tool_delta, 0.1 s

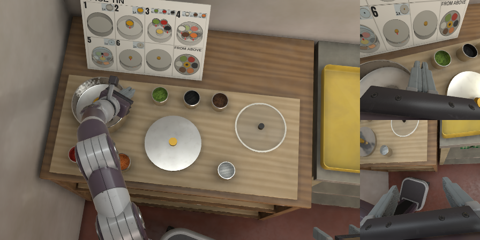R 420 1144 42, -19 90 39, 98 18 7, 94. L -156 1304 496, 36 70 61, 85 1 -52, 4. Base. Camera 1423, 1 96 29, 100 -1 0

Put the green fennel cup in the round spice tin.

R500500500500500500500 L509524521492500506503 B500500500
